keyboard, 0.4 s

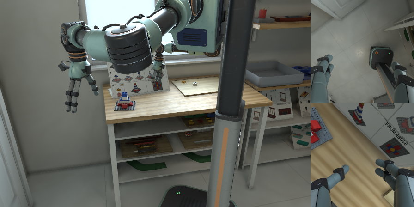R -2 597 1596, -14 99 8, 41 -2 91, 59, tips 0 -38 146, 12 38 146, -12 37 146. L -258 382 838, 0 100 0, 37 0 93, 126, tips 0 75 145, 12 -74 147, -12 -74 147. Base. Camera 717, 0 43 90, 100 1 0

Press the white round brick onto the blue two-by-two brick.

R> d80 f6 w54 e10
